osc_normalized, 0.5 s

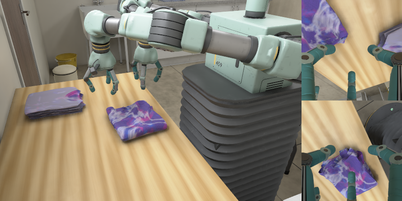R 340 -194 114, 0 -12 -99, -50 86 -11, 73, tips 0 -45 147, 38 23 147, -39 22 147. L 506 -193 116, 0 -12 -99, 100 0 0, 73, tips 0 44 147, 38 -23 147, -39 -23 147. Base. Camera 637 631 509, -32 -81 -49, -93 36 0

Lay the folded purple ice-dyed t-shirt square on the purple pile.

[0.061, 0.212, -0.139, 0.096, -0.004, -0.001, 0.32, 0.000, 0.033, -0.007, -0.032, -0.024, -0.007, 0.033, -0.024, -0.007, 0.010, 0.091, -0.041, 0.046, 0.003, 0.000, 0.28, 0.000, -0.026, -0.006, -0.029, 0.017, -0.006, 0.025, 0.016, -0.006, 0.000, 0.000, 0.000]
